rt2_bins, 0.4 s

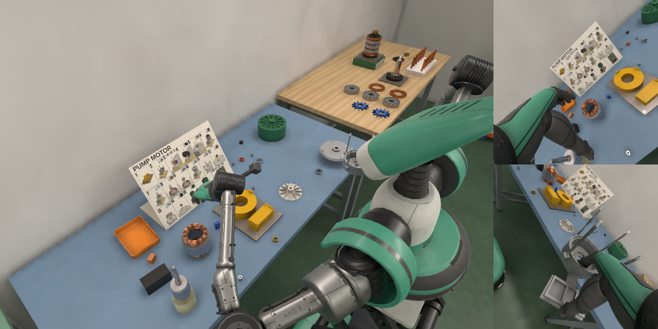R 223 -494 134, 4 1 -100, 86 50 4, 79, tips 16 -2 125, 22 95 127, 6 89 126, -10 43 56, -22 42 51. L 465 238 331, 0 0 -100, -99 16 0, 96, tips 15 12 123, 21 -106 124, 4 -106 125, -13 -107 122, -28 -104 102. Base. Camera -24 635 1056, 50 -56 -66, -76 -65 -3

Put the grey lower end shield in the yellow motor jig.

0 167 193 127 129 128 109 84 127 129 128 129 129 128 128 128 128 128 128 128 128 128 128 128 128 128 128 128 128 0 128 128 128 128 128 128 128 128 128 128 128 128 128 128 128 128 128 128
